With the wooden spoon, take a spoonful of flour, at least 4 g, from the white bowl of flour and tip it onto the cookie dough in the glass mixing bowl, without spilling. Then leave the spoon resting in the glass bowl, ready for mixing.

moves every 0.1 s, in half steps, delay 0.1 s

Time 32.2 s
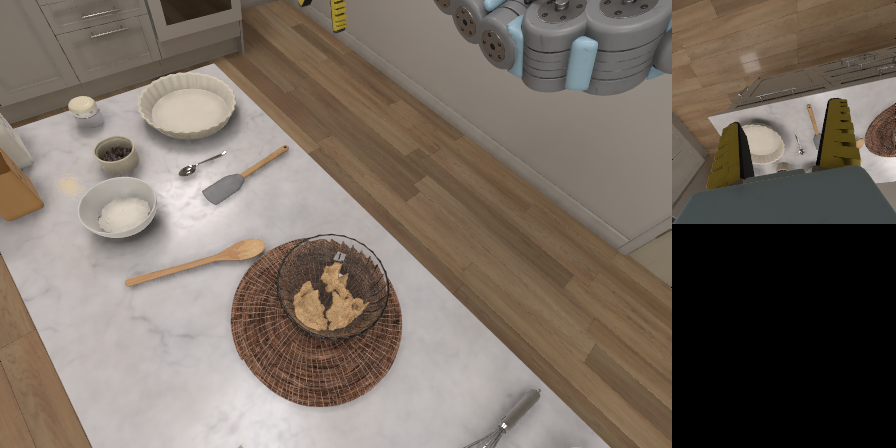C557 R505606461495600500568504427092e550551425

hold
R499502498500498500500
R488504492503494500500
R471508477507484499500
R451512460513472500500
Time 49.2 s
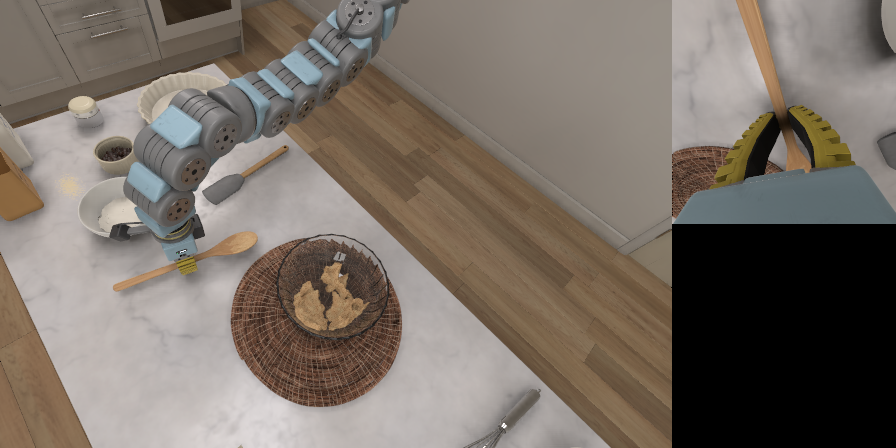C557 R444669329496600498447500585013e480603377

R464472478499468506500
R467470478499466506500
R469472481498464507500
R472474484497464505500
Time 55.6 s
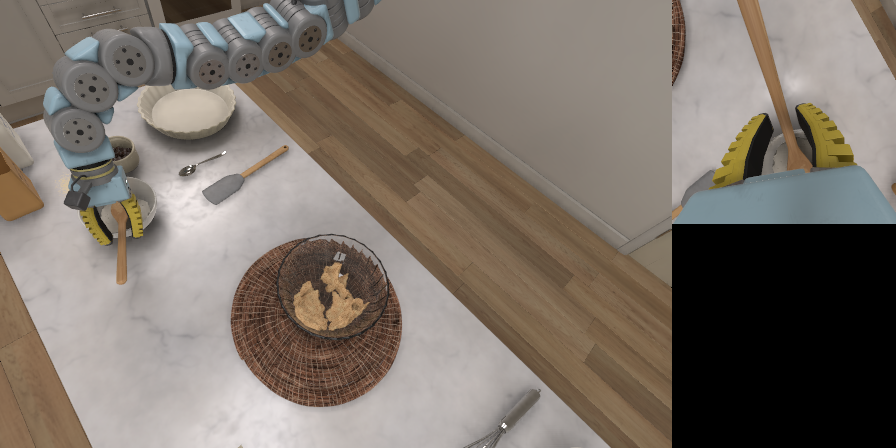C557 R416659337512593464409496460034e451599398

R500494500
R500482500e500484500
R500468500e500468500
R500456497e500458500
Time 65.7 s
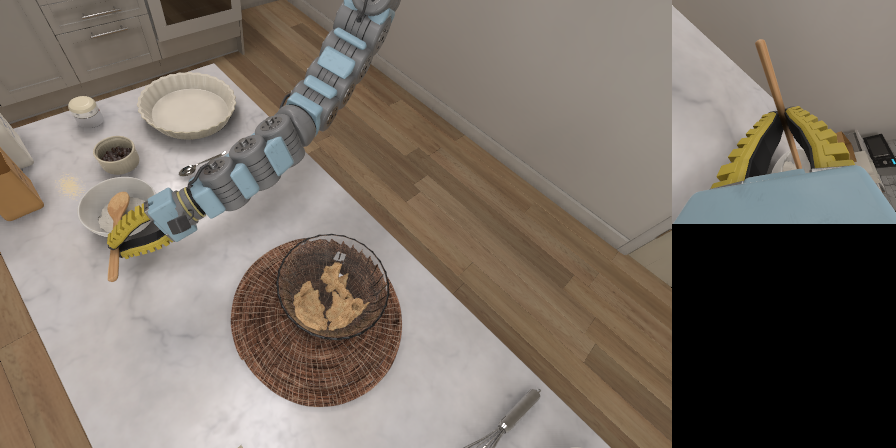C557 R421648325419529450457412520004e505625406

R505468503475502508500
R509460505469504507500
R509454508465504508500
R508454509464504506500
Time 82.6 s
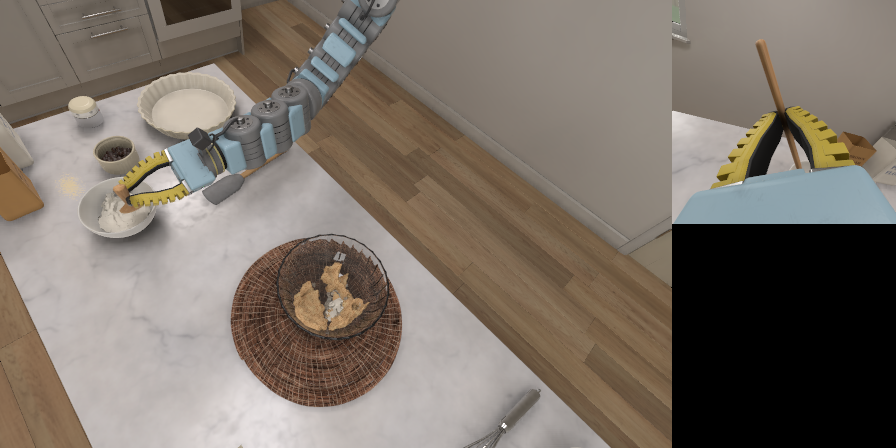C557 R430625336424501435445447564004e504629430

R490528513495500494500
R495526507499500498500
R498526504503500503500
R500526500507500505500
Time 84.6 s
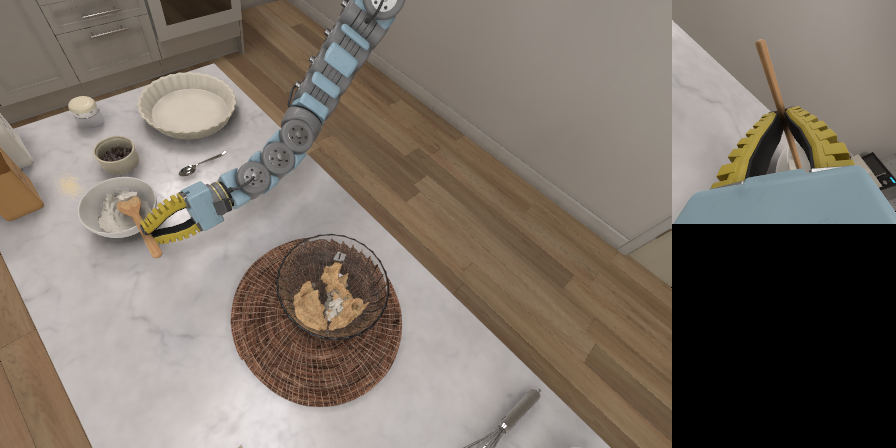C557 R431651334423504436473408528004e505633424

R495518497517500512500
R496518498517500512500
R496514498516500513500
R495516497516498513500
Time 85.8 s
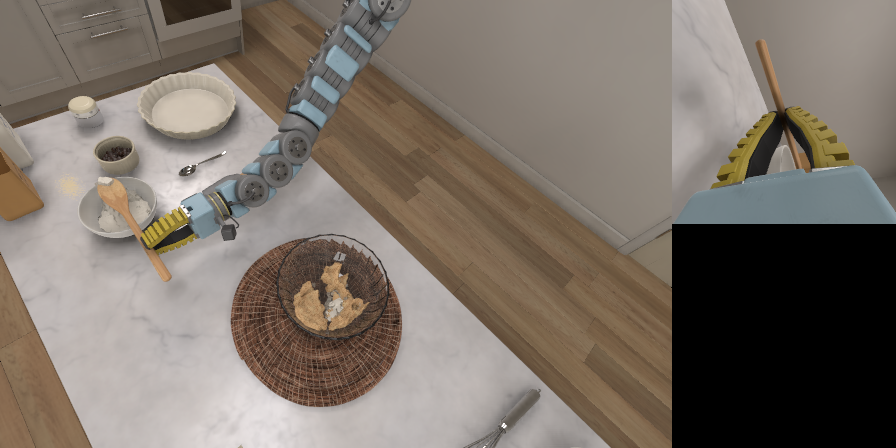C557 R431656331425505434497400495004e505632420

R505494496509496508500
R503496497505498506500
R502496499504498505500
hold
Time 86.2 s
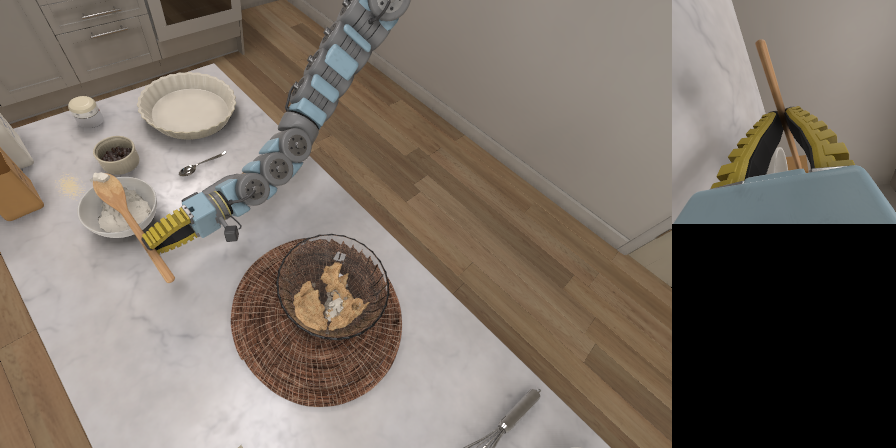C557 R432656330426505433502401490004e504632421

hold
hold
hold
hold
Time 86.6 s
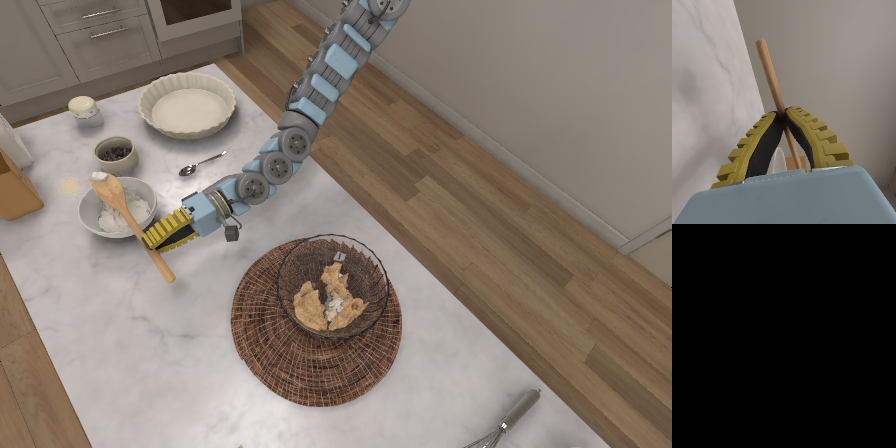C557 R432655330426505433503401490004e504632421

R503496497
R507492496
R515486496
R519482495500498500500
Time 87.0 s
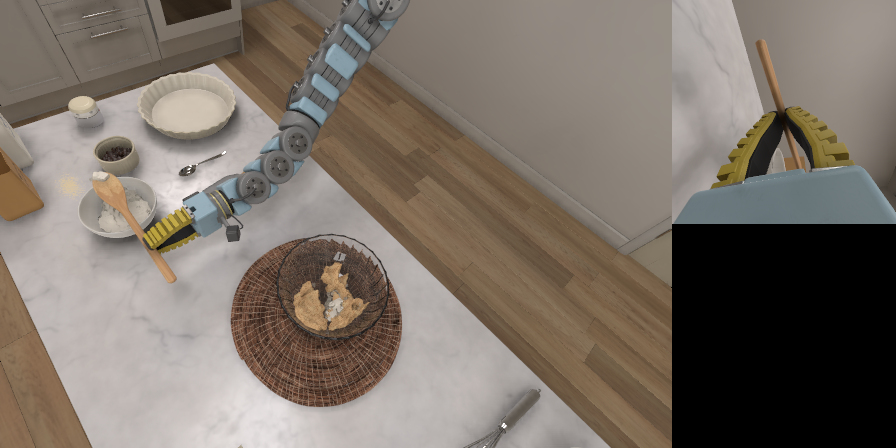C557 R434653330426505433502401490004e505632422

R525476492
R532468489499498498500
R537464488499498498500
R541460487500496500500
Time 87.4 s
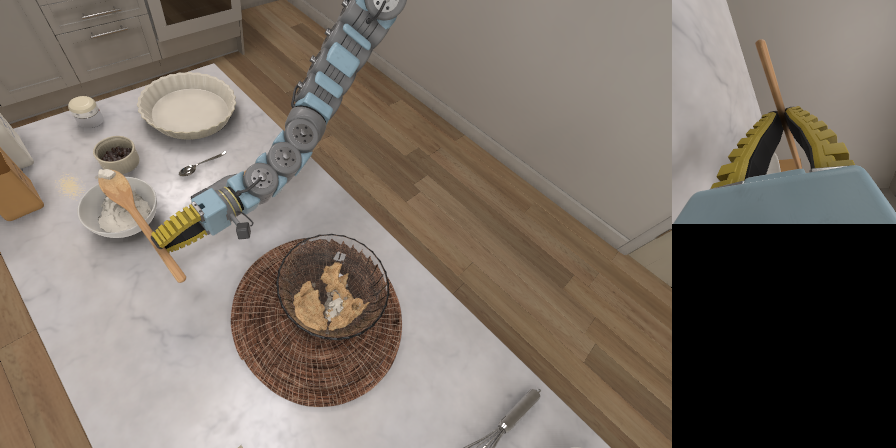C557 R441647328427506432501400490004e508632424

R543464486500496500500
R548468483498496501500
R556476483500496500500
R563478479500494500500
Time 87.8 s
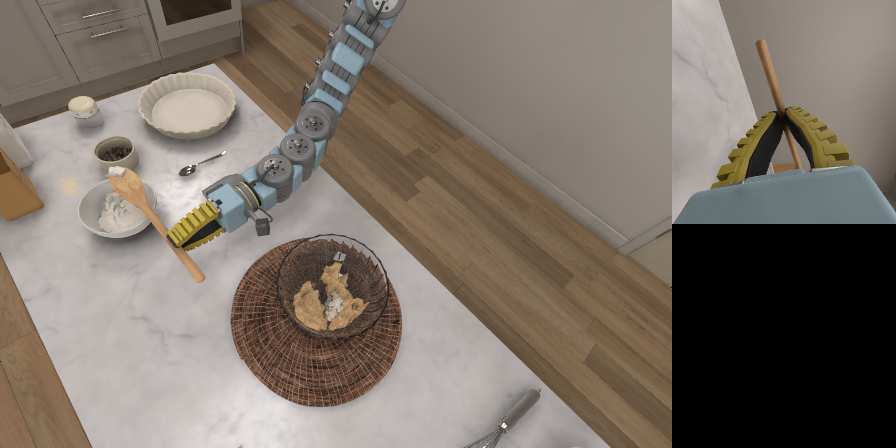C557 R453640324429507430500401490004e513632425

R567484478498494501500
R575490477497494500500e545506492
R578494475499494498500e548506489
R579496474500492500500
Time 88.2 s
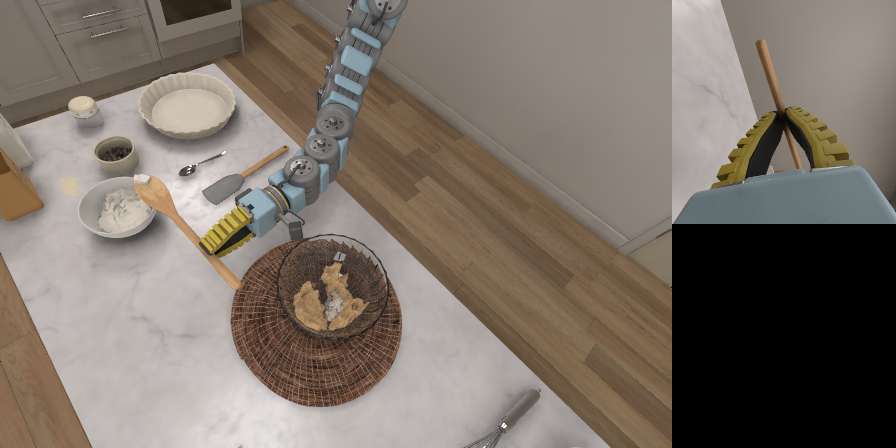C557 R470638319433507426500400490004e522633423

R581498475500492500500
R579498476500494500500
R579498474500494500500
R581498475500492500500
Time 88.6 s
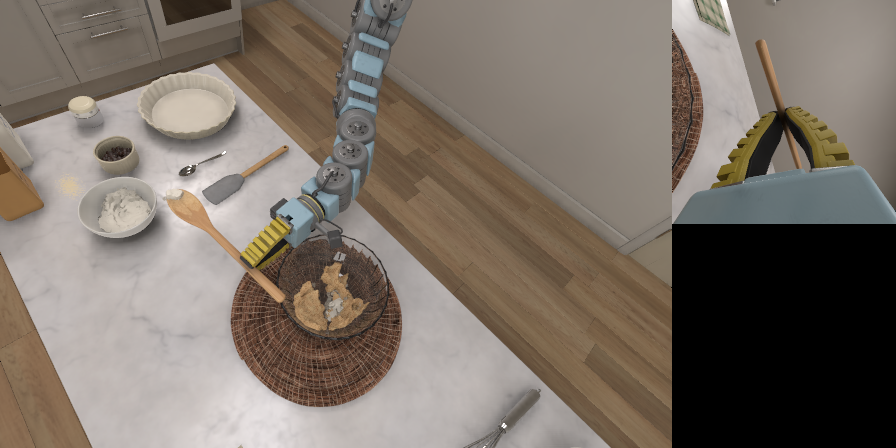C557 R488637313437507423501400491004e532634421

R579498476500492500500
R579498476500494500500
R581498475500494500500
R581498475500492500500
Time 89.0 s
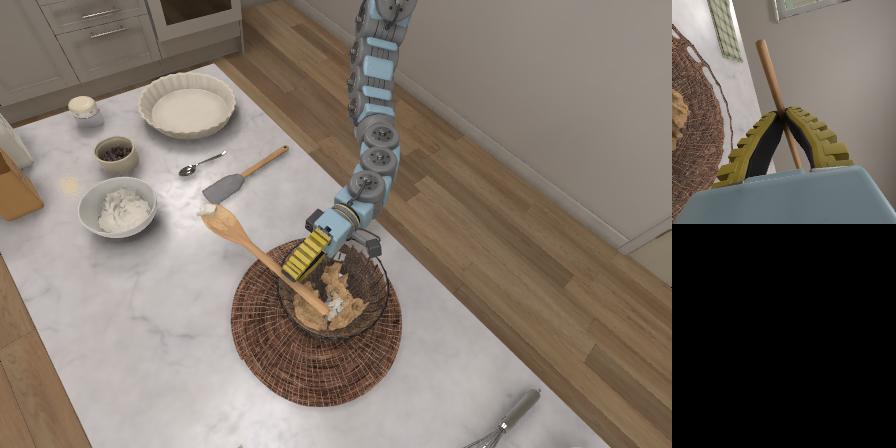C557 R504637309440507420501400491004e541633418

R579498476500492500500
R579500476499494498500
R577500478499494498500
R577498478500494500500
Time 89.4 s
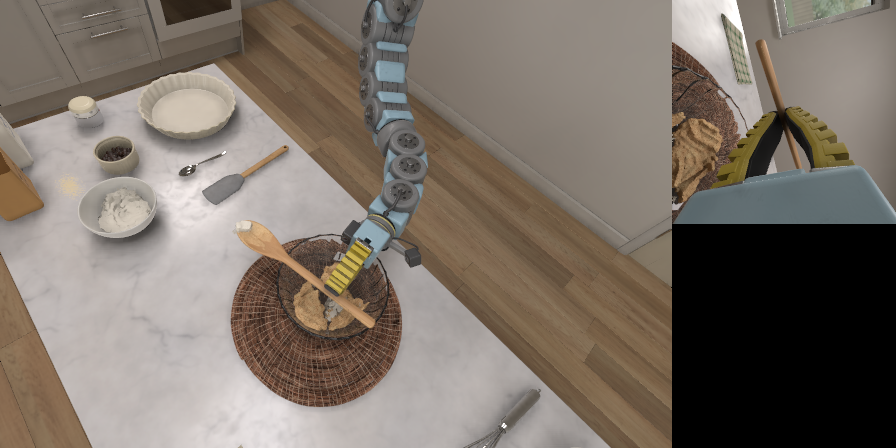C557 R523637303445506417501400492004e550633414

R577498478502494499500
R576498476500492497500
R573500476499492498500
R570502478499494498500
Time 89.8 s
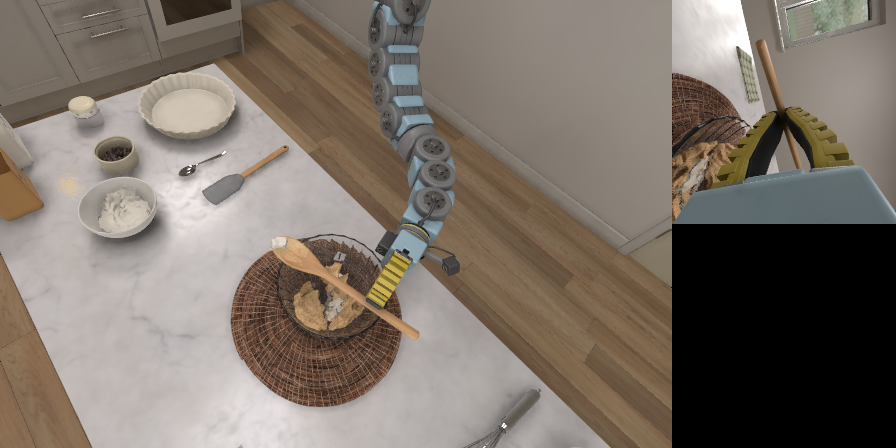C557 R538637299449506414501400492004e559631410

R570500478499496496500
R569500477499496496500
R569500477497494497500
R569502480500494497500
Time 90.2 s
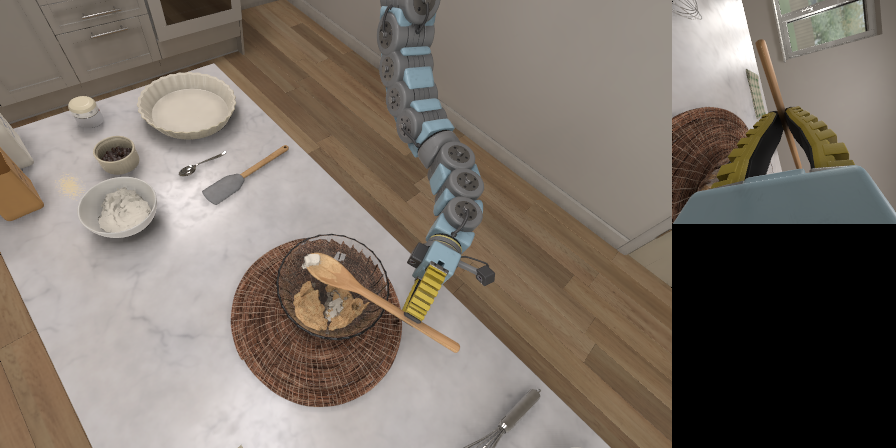C557 R554637294452506413498400494004e568628405

R564502481500496497500
R559498480499496496500
R547500485500496497500
R536504491
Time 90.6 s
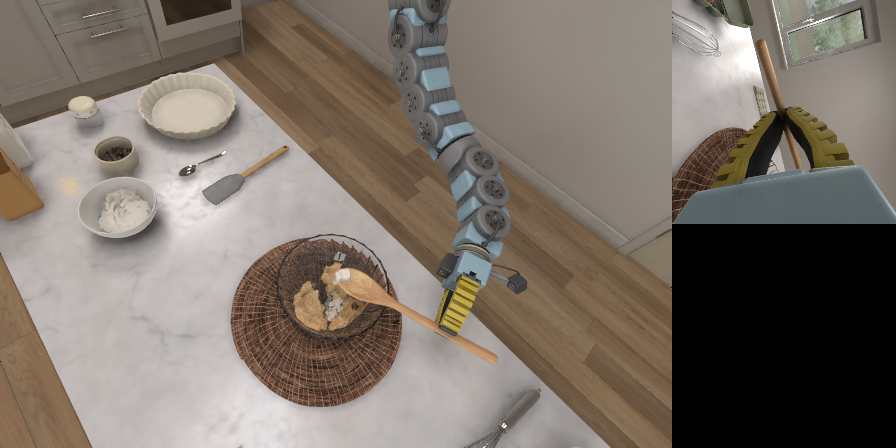C557 R567637290455507411496400494004e576625401

R526500491499498498500
R518498493499498498500
hold
hold
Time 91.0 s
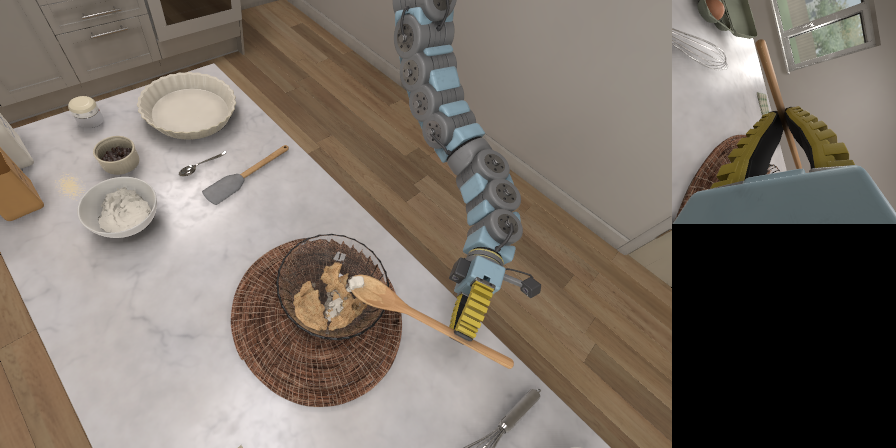C557 R570637289455507411496400495004e579623399

hold
R500500500
hold
R500500500499500498500
R500502500495500494500
R500504500493500488500
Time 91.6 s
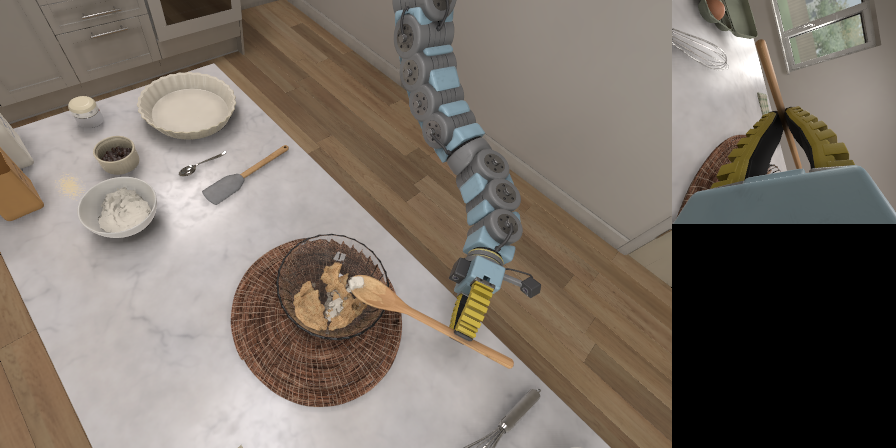C557 R570637289455506411494400496004e579623400

R500504500490500482500
R498506501488500476500
R495506504487500475500
R491504505486500473500
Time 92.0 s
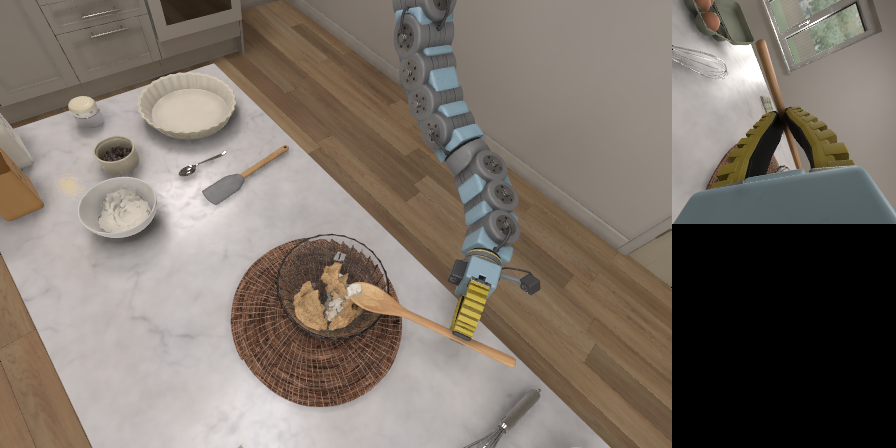C557 R570638289456506410479402504004e578624400

R488500505486500473500
R488492505484500474500
R487484506484500474500
R484478508484500474500
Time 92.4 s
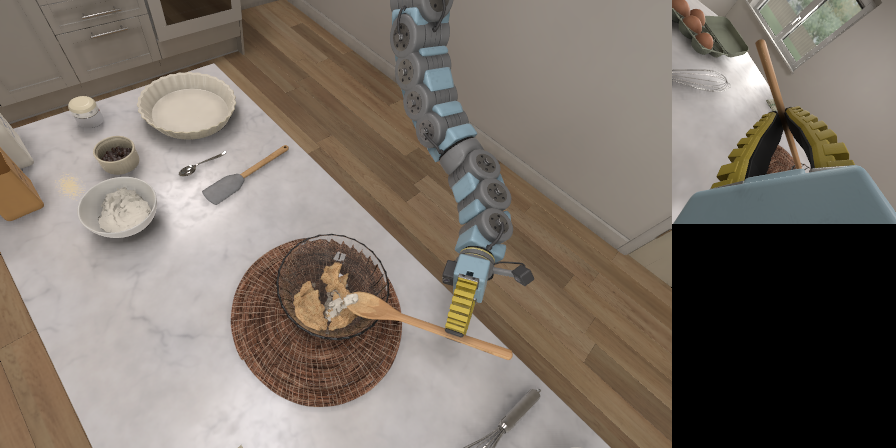C557 R568638290458505410459410514004e575626402

R479476509485502476500
R479478512485502476500
R476474512484500474500
R472470513486500473500
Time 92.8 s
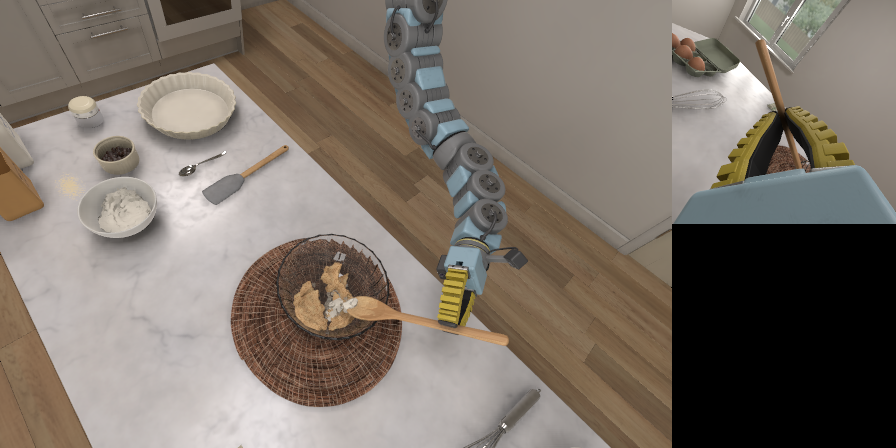C557 R563632293458503409442422524004e571627406

R469468515486500473500e485504523
R468468518484500474500
R464472519485500476500
R467472517487500477500
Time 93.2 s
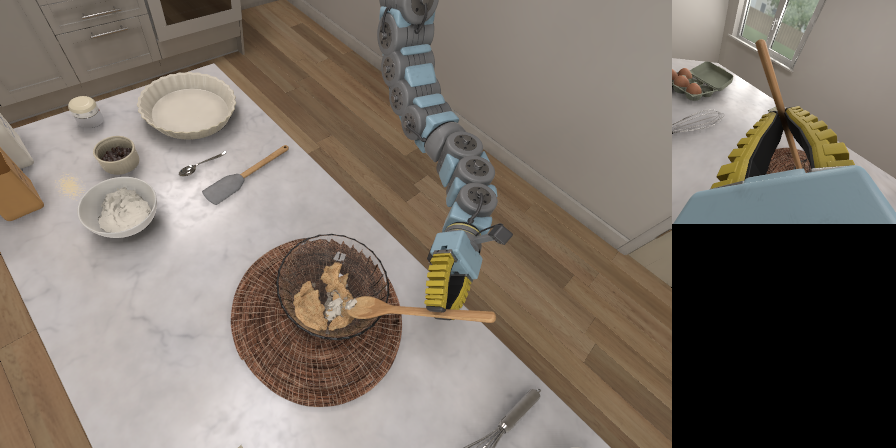C557 R556626296459503409427439531004e567628411

R470480514488502482500
R479486512490502488500
R487492506494500492500
R494498502
